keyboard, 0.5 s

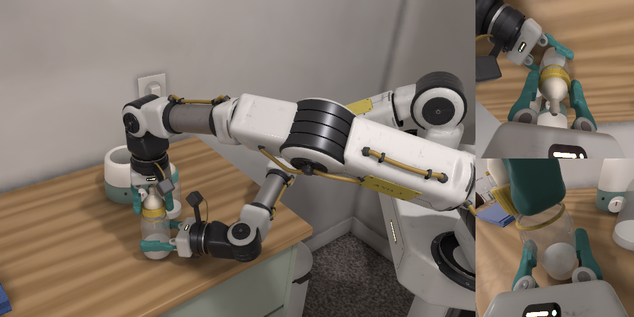R -148 605 667, -96 15 23, 24 0 97, 60. L -144 524 664, 1 100 0, -98 0 -22, 45. Camera 1531, 2 53 85, 100 -4 0

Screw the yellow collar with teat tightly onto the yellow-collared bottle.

R> x10 L> a1 f5 e39 x10
